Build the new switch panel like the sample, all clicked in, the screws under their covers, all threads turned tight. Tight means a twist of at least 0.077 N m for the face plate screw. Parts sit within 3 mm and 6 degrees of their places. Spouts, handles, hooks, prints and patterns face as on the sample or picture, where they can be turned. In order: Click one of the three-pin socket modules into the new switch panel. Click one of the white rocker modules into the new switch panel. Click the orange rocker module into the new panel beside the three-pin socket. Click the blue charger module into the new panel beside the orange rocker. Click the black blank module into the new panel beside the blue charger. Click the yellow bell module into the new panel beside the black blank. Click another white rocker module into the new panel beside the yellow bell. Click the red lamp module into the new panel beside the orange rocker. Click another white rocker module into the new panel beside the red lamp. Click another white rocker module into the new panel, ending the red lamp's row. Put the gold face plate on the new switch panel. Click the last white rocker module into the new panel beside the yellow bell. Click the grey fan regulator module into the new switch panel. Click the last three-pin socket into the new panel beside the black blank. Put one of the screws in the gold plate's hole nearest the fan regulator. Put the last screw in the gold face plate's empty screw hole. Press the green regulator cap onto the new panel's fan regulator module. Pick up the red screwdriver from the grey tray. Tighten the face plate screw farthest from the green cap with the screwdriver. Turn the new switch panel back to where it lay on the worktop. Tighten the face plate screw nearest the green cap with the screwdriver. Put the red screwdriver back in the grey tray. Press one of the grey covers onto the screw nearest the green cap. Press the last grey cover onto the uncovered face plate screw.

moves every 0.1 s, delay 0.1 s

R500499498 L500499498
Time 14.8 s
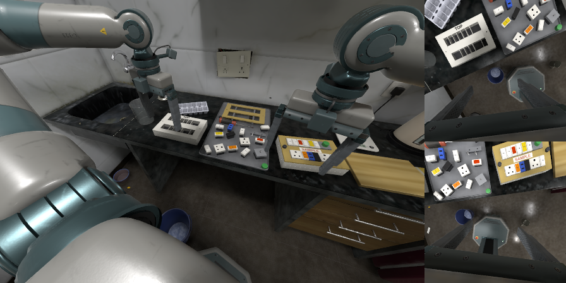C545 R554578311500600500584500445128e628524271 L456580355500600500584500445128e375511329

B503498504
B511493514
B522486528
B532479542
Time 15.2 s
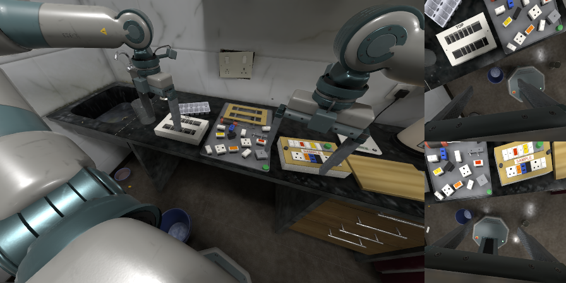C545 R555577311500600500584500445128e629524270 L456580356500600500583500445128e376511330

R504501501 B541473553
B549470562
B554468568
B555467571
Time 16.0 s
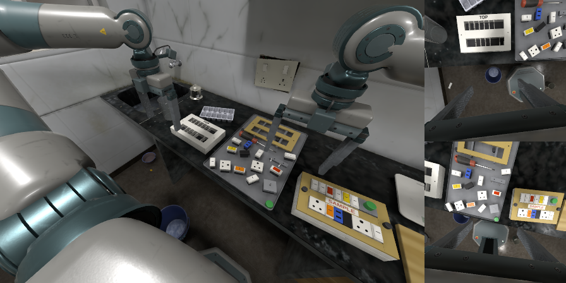C545 R554578311500600500584500445128e626524267 L455580355500600500584500445128e374512330

B529481539
B519488526
B508495511
hold
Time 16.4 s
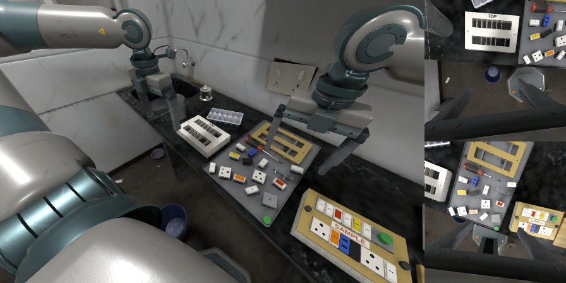C545 R554578310500600499584500445128e627523270 L455580355500600500584500445128e373512328

hold
hold
hold
hold
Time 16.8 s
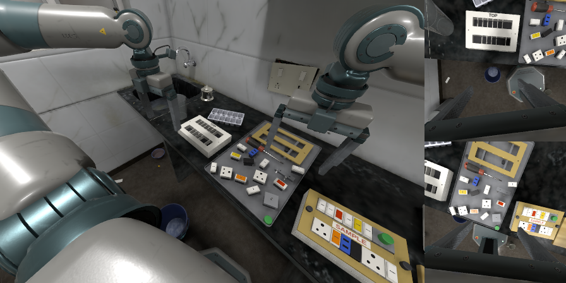C545 R554578311500600500584500445128e628524271 L456580355500600500584500445128e375512329

hold
hold
hold
hold
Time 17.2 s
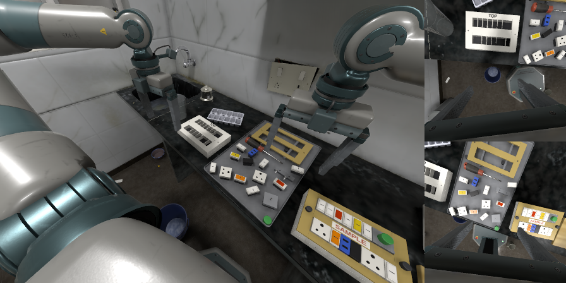C545 R554578311500600500584500445128e628524271 L456580355500600500584500445128e375511329

hold
L500500499500499500500
L498500499500498499500
L496501499500497499500
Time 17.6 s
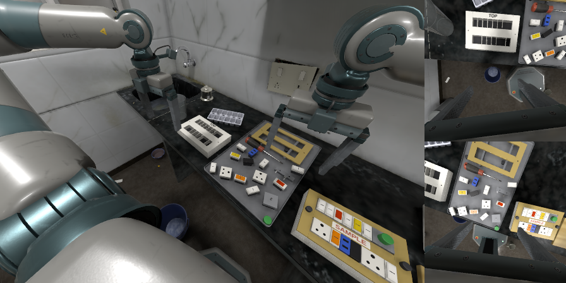C545 R554578311500600500584500445128e628524271 L456580355500600500584500445128e375511329

L495501499500496498500e494507497
L494502499499495498500e495507497
L494503499499495498500e493509496
L494504499499494498500e492513497
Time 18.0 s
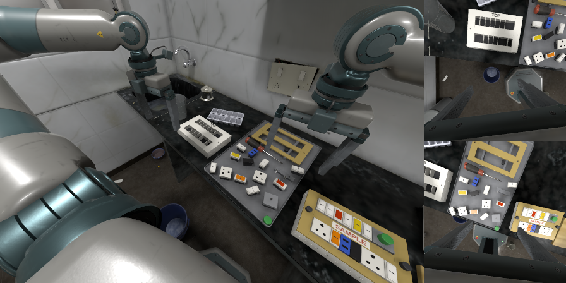C545 R554578311500600500584500445128e628524271 L454581355502600499586497449128e373514328

L494505499499494497500e491516497
L493506499498493497500e490518497
L494507499498493496500e490520497
L495508499498492496500e490523498
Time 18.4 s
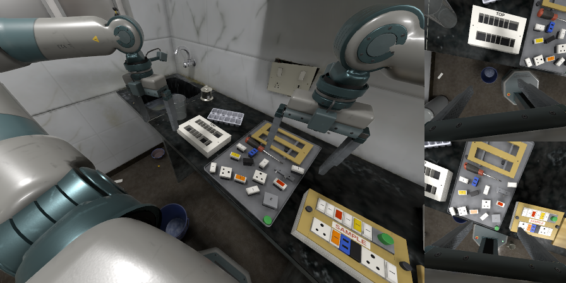C545 R554578311500600500584500445128e628524271 L452583356506600497590493456128e369520326

L497509498497492496500e491524499
L498510498497492496500e492525500
L500512498497493495500e493529501
L502512498497493495500e495530503
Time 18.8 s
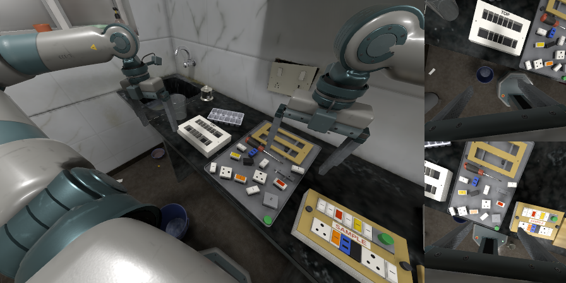C545 R554578311500600500584500445128e628524271 L451587356511599495593487465128e366528326

L505513497496494495500e498531506
L507513497496494496500e500534509
L510514497495495496500e502534511
L513514497496495496500e505536514
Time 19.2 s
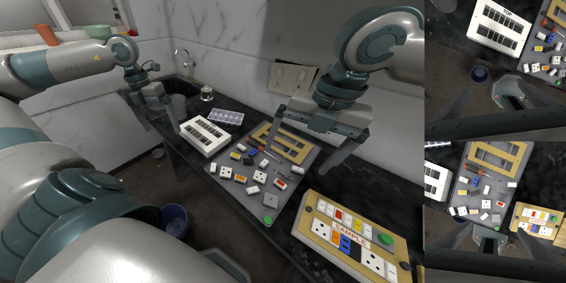C545 R554578311500600500584500445128e628524271 L452591355518598491594481472128e364538327

L516513497496496496500
L520512497496497497500
L522510497496498497500e515534522
Re499500501 L524509497496499498500e518531524
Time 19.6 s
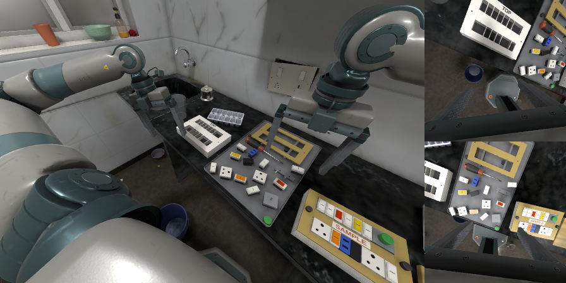C545 R555578311500600500584500445128e628524271 L458596355522597487594475478128e366548331

R501500499 L526508498497500498500e520523524
L528507497497500499500e523521526
L530504497498501500500e526519528
L529503497499501501500e529514528
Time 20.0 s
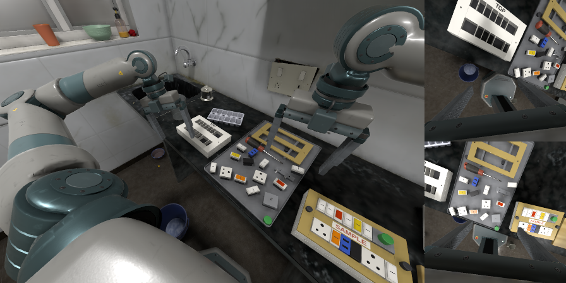C545 R555578311500600500584500445128e628524271 L465599355524596484594473479128e372557338

L529501497499502502500e529511528
L528500497500502502500e531505527
R500499498 L527498497501502503500e530502526
L526496497502502503500e529498524
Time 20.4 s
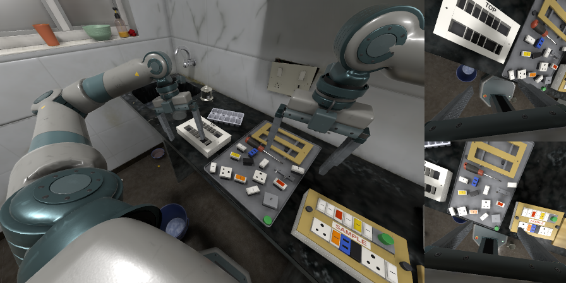C545 R555578311500600500584500445128e628524271 L476600354522596482594475478128e381561347

L525495498502503504500e530495524
L523494498503503504500e530491522
L521494499504502505500e531487521
L520493499504502505500e528486519
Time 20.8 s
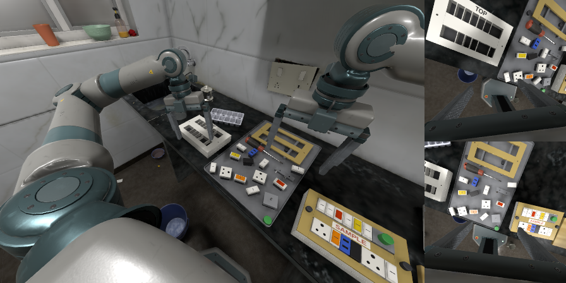C545 R554578311500600500584500445128e628524271 L484599354517597484594480474128e391560355

L518493499504502505500e527484517
Re500500500 L516492500505501505500e526484515
Re500500500 L514492500505501505500e524483513
Re500502500 L512492500505501505500e523483511
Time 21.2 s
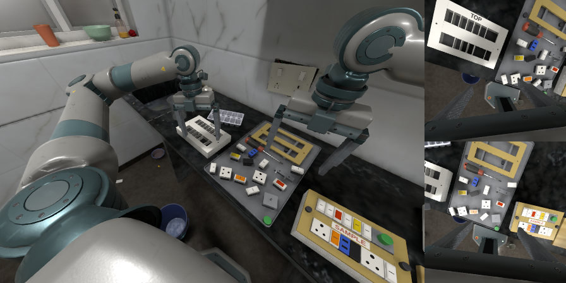C545 R554578311500600500584500445128e628524271 L489597354511599488595486472128e400555361

L511491501505501505500e521481510
L509491501505500504500e519484508
L508492501505500504500e518484507
L506493501504500503500e514487505
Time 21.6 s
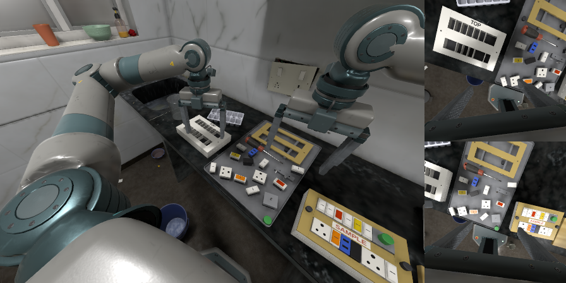C545 R554578311500600500584500445128e628523271 L493594355505600494595494471128e407548364

L505493501504500503500e512486504
L504494501503500503500e511490504
L503495500503500502500e510492503
L503496499502500502500e507495503
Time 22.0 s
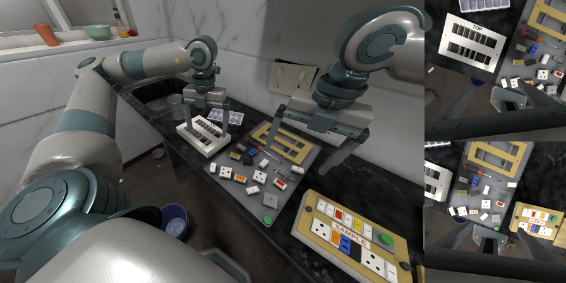C545 R554578311500600500584500445128e628523271 L494592355501600498596498470128e411544366

Le504494501
L501498499
L500498499501500500500
hold
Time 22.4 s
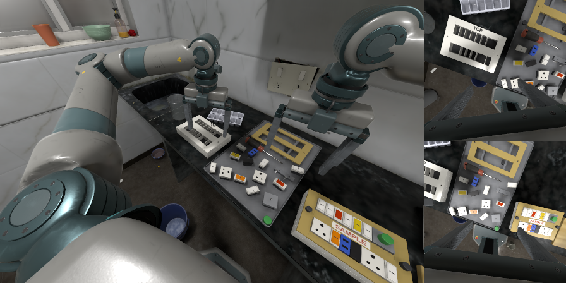C545 R554578311500600500584500445128e628523271 L495592356500600499596500470128e413541366

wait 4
L501499498
L501498497
hold
hold
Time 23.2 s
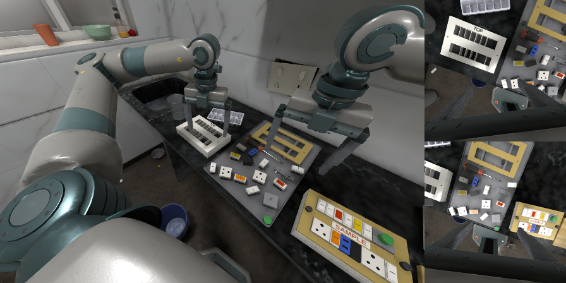C545 R554578311500600500584500445128e628523271 L495592356500600500596500470128e413541366

hold
R513499490 L510497489500499500500
R527499481 L520495478500498500500
R542499471 L533495465500497500500
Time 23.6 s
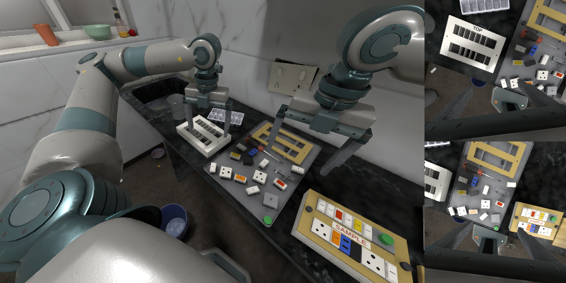C545 R556578309500600500584500445128e629523270 L497591354500600500596500471128e414541366

R551500465 L541498457500496500500
R555500462 L540510457500496500500
R556500461e538512441 L535525462500496500460
R555499461 L524542473499497500460
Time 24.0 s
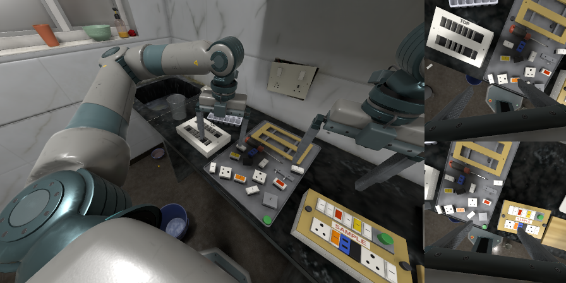C545 R572578299500600500584500445128e640527256 L509592341500600500597500475125e429538371

R555499461e531505433 L515555482499498500460e522529506
R556499462e526501429 L507562490499499499465e510535504
R556499462e522503429 L503564494500500499500
R555499461e518509431 L501557497
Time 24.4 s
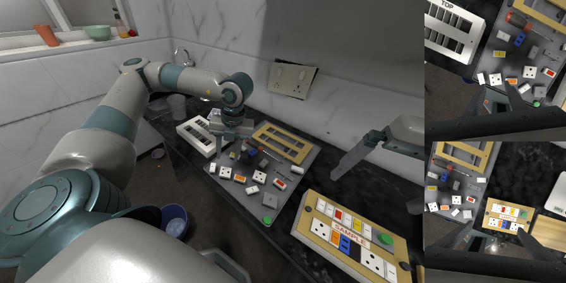C545 R591578287499600500584501445128e651529233 L514610336499600500597500478053e438546373

R555499461e514515435 L500547498
R555500462e511517435 L499530499
R556500462 L499515499
R556499462
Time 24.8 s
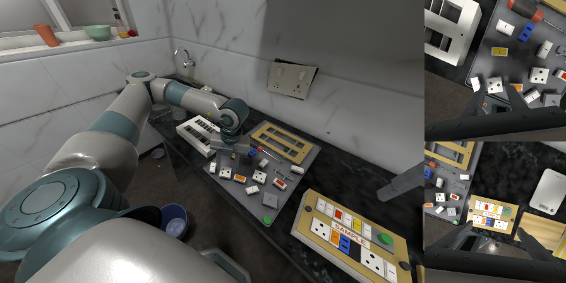C545 R610578274499600500584501445128e656533210 L514625335500600500597500477053e439556374

R555499462
R549499466
R540499472
R525499482
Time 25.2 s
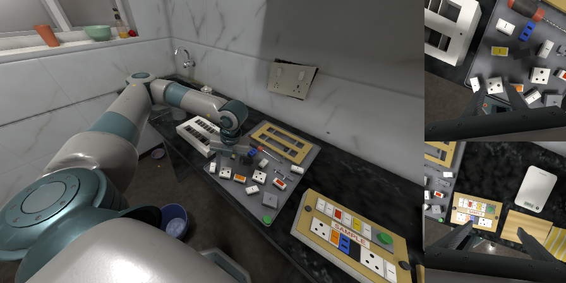C545 R628578262499600500584501445128e657539190 L514626335500600500597500477053e438557374

hold
hold
hold
hold
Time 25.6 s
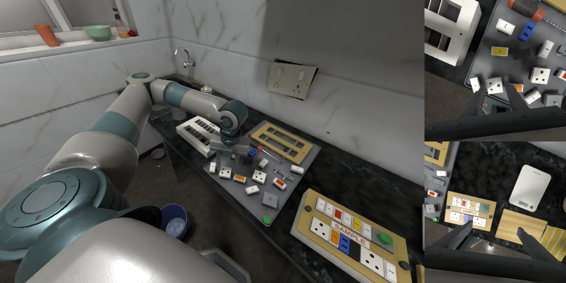C545 R632578259499600500584500445128e657541184 L514626335500600500597500477053e438557374

hold
R499499499
hold
R498498499 L498499500
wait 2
L499500500
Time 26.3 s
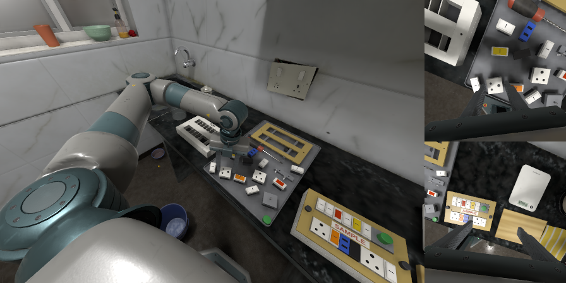C545 R632578259500600500584500445128e657541184 L514626335500600500597500477053e438557374

hold
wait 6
L498504499
L498509499
L498512499
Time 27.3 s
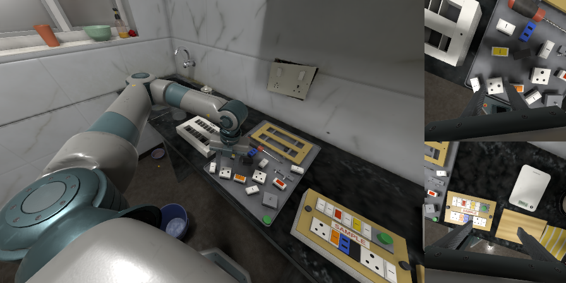C545 R632578259500600500584500445128e657541184 L514626336500600500597500477053e438558374

L499512500
L499508500
hold
hold
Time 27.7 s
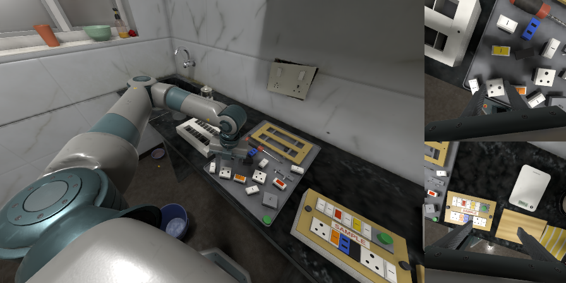C545 R632578259500600500584500445128e657541184 L514630336500600500597500477053e438560374

hold
L499499500500500500460
L499499500500500500460
L499499500500500500460
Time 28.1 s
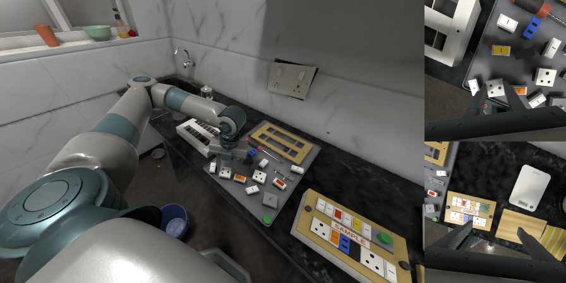C545 R632578259500600500584500445128e657541184 L514631336500600500597500477045e438560374

L499499499500500500490
L499497499500500500490
L499483499500500500490
L499466501
L494453508500495500500
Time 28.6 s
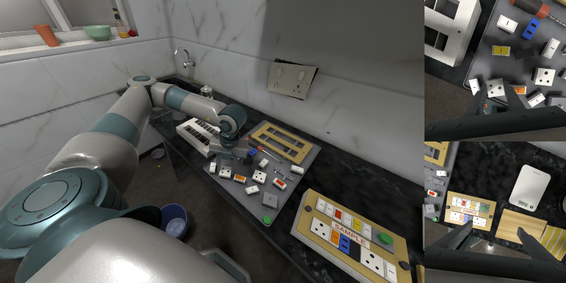C545 R632578259500600500584500445128e657541184 L514629335500600500597500477045e438560374

L486450518500490500500
L476461533500483500500
L466476546500480500500e449486488
Re500497500 L460489554500478500500e443495484
